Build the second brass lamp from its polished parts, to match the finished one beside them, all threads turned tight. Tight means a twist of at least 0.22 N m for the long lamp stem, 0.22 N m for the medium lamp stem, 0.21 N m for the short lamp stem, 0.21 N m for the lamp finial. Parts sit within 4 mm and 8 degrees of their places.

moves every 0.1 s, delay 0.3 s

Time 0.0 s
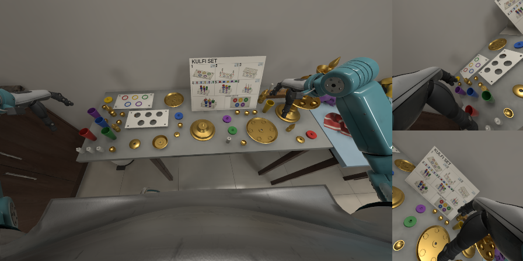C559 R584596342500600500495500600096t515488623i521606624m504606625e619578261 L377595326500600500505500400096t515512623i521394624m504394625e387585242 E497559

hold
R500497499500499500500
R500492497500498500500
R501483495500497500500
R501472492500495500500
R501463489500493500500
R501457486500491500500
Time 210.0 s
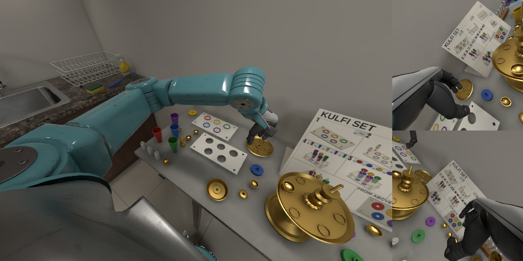C544 R622569245500600500542500591034t515513610i515581611m506543575e612530150 L549581329500600500412500452042t515482625i524425626m507425625e461549339 E536544

L471514526500505500500
L471514525500505500500
L471513525500504500500e466498494
L471513526500504500500
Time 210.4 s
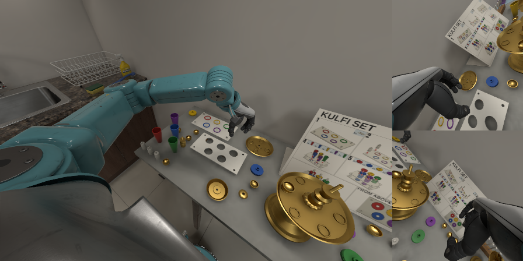C544 R622570245500600500542500591034t515513610i515581611m506543575e612530150 L538586339500600500410500457042t515482625i524425626m507425625e445551339 E536544

L471513526500504500500
L471515525500504500500
L472514525500504500500
L471514525500504500500
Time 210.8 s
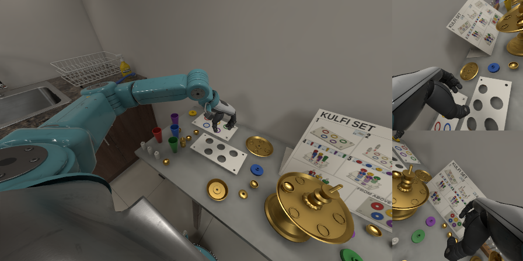C544 R622570245500600500542500591034t515513610i515581611m506543575e612530150 L524593352500600500407500464042t515482625i524425626m507425625e431551336 E536544

L471513525500504500500
L471513526500504500500
L471514525500504501500
L471514525500504501500
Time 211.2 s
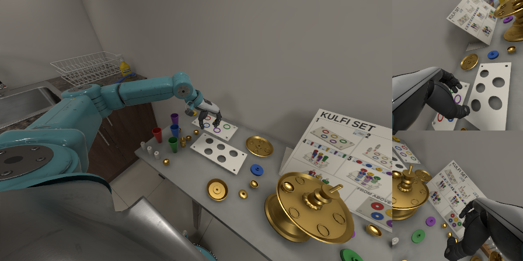C544 R622570245500600500542500591034t515513610i515581611m506543575e612530150 L512598362500600500405500470042t515482625i524425626m507425625e422551332 E536544

L472514525500505500500
L471514525500505500500
L471515525500504500500
L470515524500504500500
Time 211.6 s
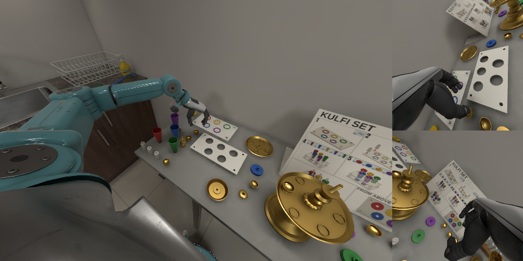C544 R622570245500600500542500591034t515513610i515581611m506543575e612530150 L501604372500600500403500476042t515482625i524425626m507425625e417552330 E536544

L470516522501504500500
L470519517501504501500e498501499
L470521511500503501500
L475519505500502500500
